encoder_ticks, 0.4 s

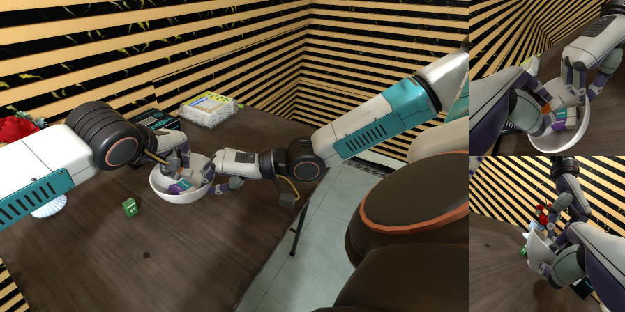R joints 44 105 -85 126 70 26 1, 392 -339 107, 51 29 -81, 70 40 59, 0, tips 16 41 119, 20 59 121, 2 51 121, -12 52 118, -28 63 108. L joints 85 -5 -88 85 60 -49 27, 447 -314 152, 5 -16 -99, -34 93 -17, 16, tips 14 -33 121, 21 -64 123, 4 -64 123, -12 -62 120, -28 -62 108. Torso joints 332. Camera 115 -70 501, 47 -63 -62, -80 -60 0
2554,3238,1084,3478,2842,2342,2055,0,16,41,119,20,59,121,2,51,121,-12,52,118,-28,63,108,3019,1991,1049,3019,2733,1491,2353,16,14,-33,121,21,-64,123,4,-64,123,-12,-62,120,-28,-62,108,332

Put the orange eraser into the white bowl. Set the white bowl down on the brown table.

2554,3239,1082,3478,2841,2348,2053,0,15,70,103,20,43,116,5,39,114,-12,54,119,-27,61,108,2975,1982,1026,2988,2694,1525,2346,3,14,-38,119,21,-61,122,4,-63,122,-12,-62,119,-27,-63,108,332
